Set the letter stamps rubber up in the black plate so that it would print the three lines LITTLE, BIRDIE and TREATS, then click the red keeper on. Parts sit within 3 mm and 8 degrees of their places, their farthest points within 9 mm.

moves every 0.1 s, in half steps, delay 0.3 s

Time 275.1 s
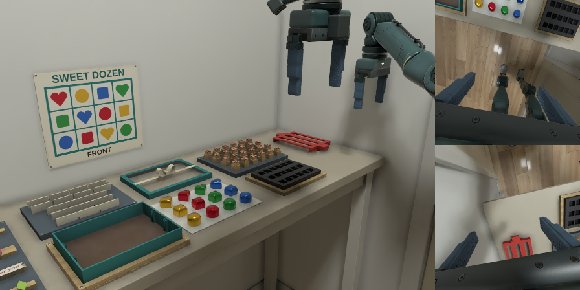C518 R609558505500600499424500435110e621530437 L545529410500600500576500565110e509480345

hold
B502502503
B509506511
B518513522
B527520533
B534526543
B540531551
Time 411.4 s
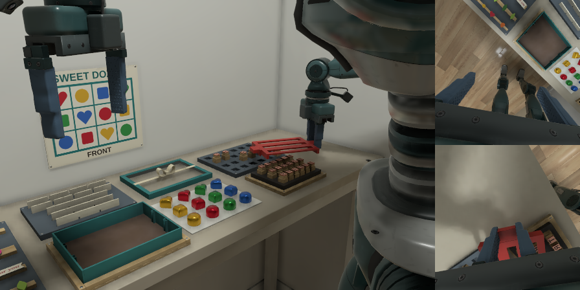C518 R571586500501600500529499404029e631518458 L463529358500600500534500594110e464481283

R481500470498464502500
R484502474498470500500
R488504481500476500500
R493514489500486500500
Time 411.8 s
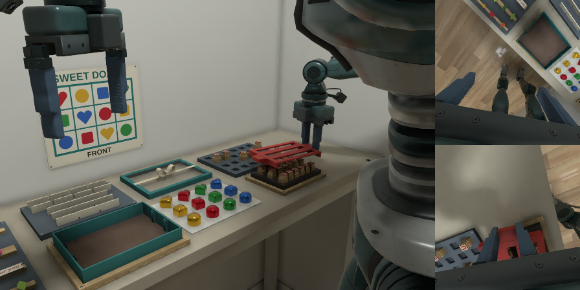C518 R567586494500600500553500415029e631516459 L463529358500600500534500594110e464481283

R496522496
R498522500
R500516500
R500508500500500502500
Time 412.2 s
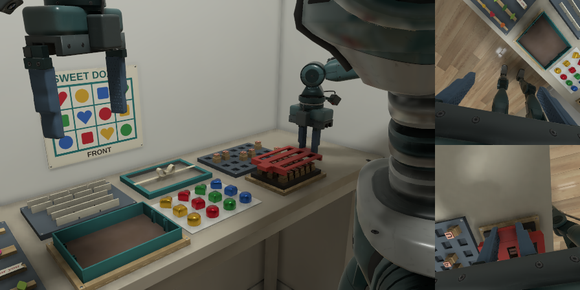C518 R565588491501600499565499424029e631515461 L463529358500600500534500594110e464481283

hold
R500500500
hold
hold
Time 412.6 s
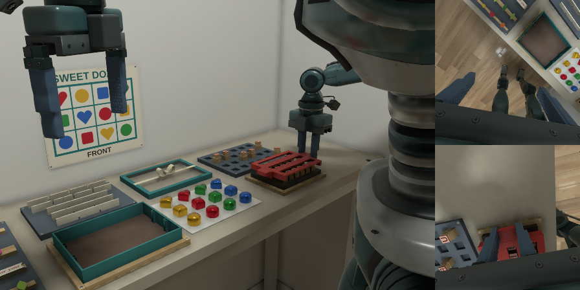C518 R565591491501600499565499424029e630516461 L463529358500600500534500594110e464481283

R500500502
R500502502
R500506502
R500510500
R500512500
R500512500
R500508500
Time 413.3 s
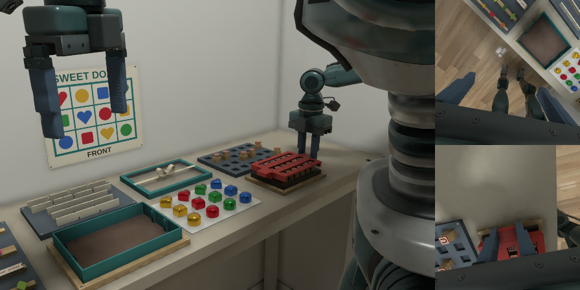C518 R565592491500600499565499424029e630516461 L463529358500600500534500594110e464481283

R500508500
hold
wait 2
R500506500
R500504500
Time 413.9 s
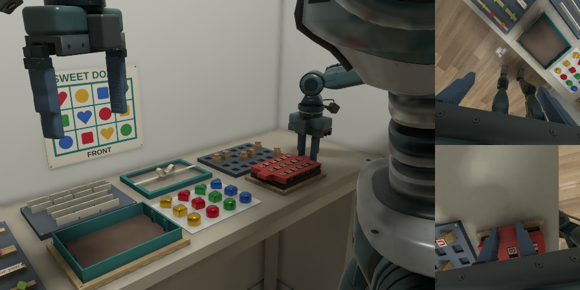C518 R565593491500600499566499425029e629517461 L463529358500600500534500594110e464481283

R500496500
R500490500
R500488498
R500490498
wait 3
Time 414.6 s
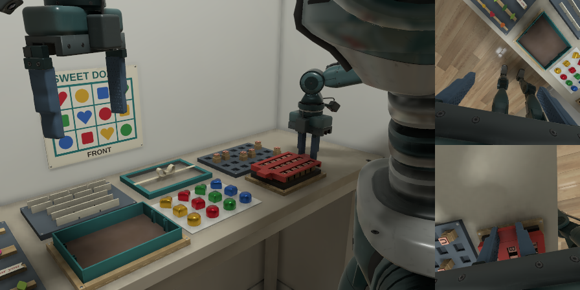C518 R565592491500600499565499424029e630516461 L463529358500600500534500594110e464481283

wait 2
R498506502
R498510502
R500512500
R500510498500500500500
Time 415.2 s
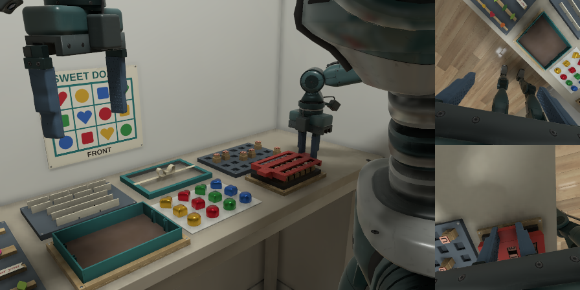C518 R565592491500600499565499424029e630516461 L463529358500600500534500594110e464481283

R500508498
R500508500
hold
hold
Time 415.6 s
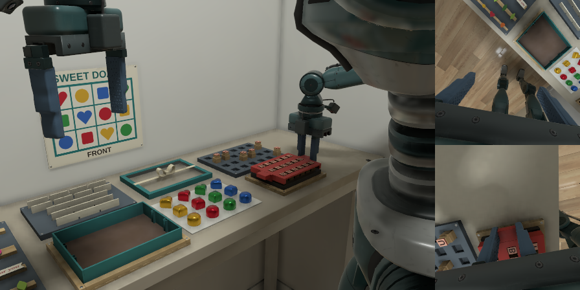C518 R565593491500600499565499424029e629517461 L463529358500600500534500594110e464481283

R500506500
R500502500
R500496500
R500490500
R500488500
R500490500
R500494500
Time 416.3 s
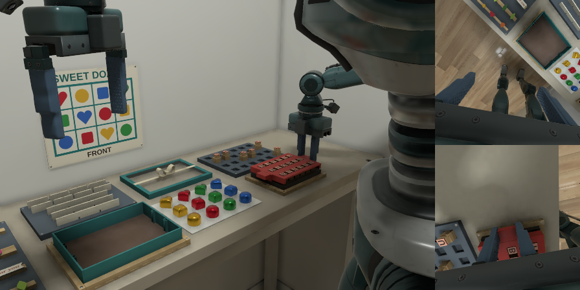C518 R564593491500600499565499424029e629517461 L463529358500600500534500594110e464481283

hold
hold
hold
R500502500
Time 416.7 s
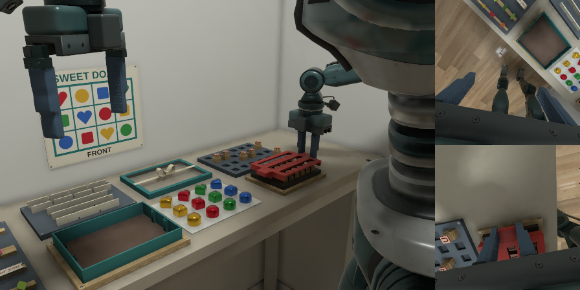C518 R564591491501600500565499424029e630516462 L463529358500600500534500594110e464481283

R500506500
R500510500
R500510500
R500510498
R500508498
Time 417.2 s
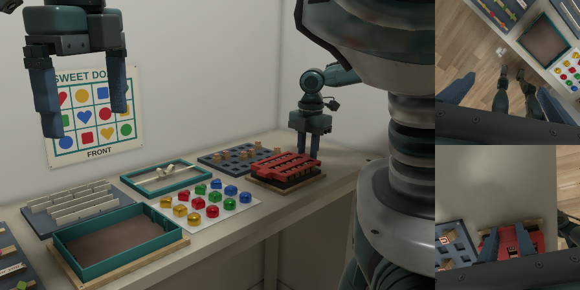C518 R565592491501600499565499424029e630516462 L463529358500600500534500594110e464481283

R500506500
R500508500
hold
hold
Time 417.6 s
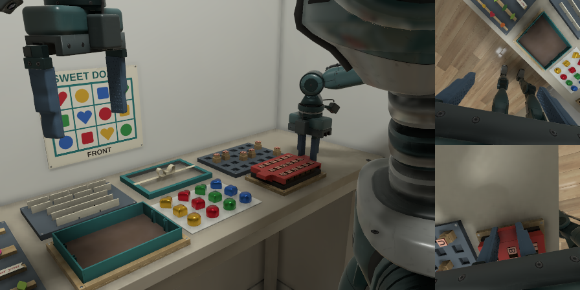C518 R565593491500600500565499424029e629516461 L463529358500600500534500594110e464481283

R500504500
R500502500
R500496500
R500488500
R500486500
R500490500
hold
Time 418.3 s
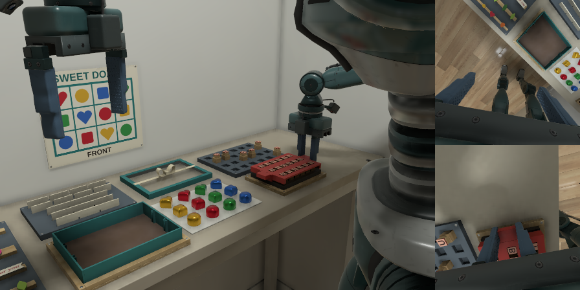C518 R565593491500600499565499424029e629516462 L463529358500600500534500594110e464481283

R500498500
hold
hold
hold
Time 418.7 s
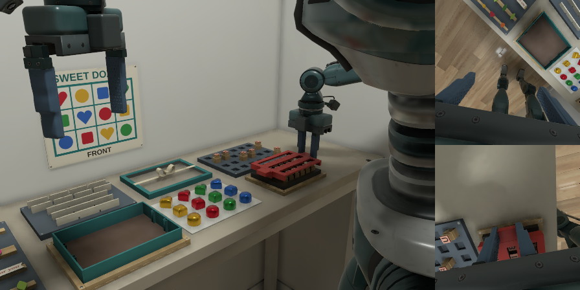C518 R565591491501600500565499424029e630516462 L463529358500600500534500594110e464481283

R500502500
R500506500
R500510500
R500512500
R500512500
R500508500
R500506500
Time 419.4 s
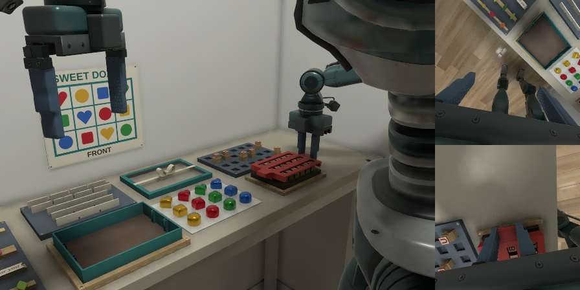C518 R565592491501600499565499424029e630516462 L463529358500600500534500594110e464481283

R500508498
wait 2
R500506500
R500502500
R500496498
R500488498
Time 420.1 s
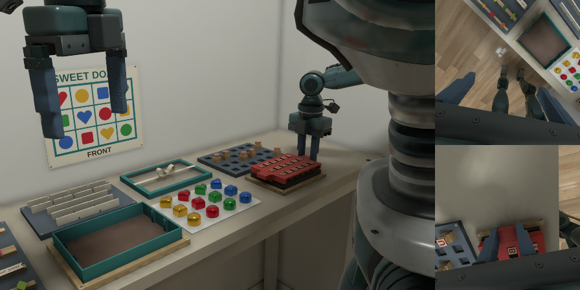C518 R565593491501600499566499424029e629516462 L463529358500600500534500594110e464481283

R500486500
R500490500
hold
R500498500
hold
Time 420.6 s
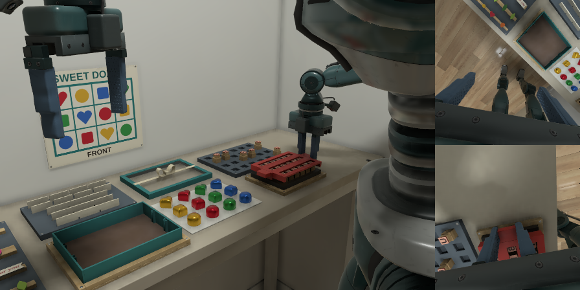C518 R565592491501600500565499424029e630516462 L463529358500600500534500594110e464481283

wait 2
R502502500500502500500
R502506500
R502508500
R500508502
R500506502
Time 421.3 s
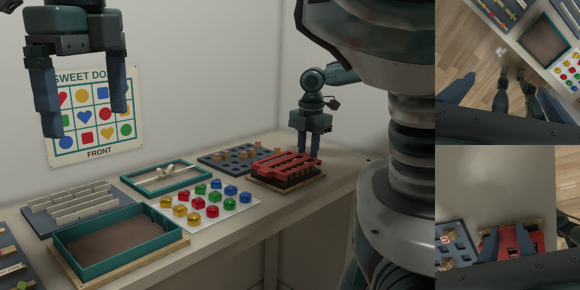C518 R565591491501600500565499424029e630516461 L463529358500600500534500594110e464481283

hold
hold
R498500498
hold
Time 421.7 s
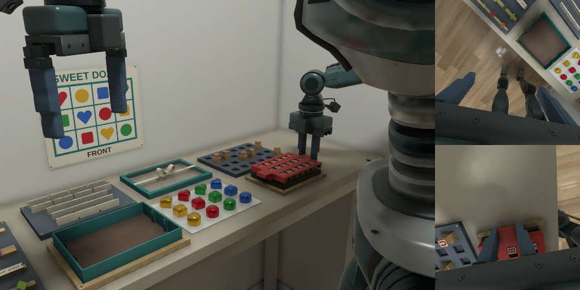C518 R565593491501600500565499424029e630516461 L463529358500600500534500594110e464481283

hold
R500500500
R500502500
R500506500
R500506500
R500504500
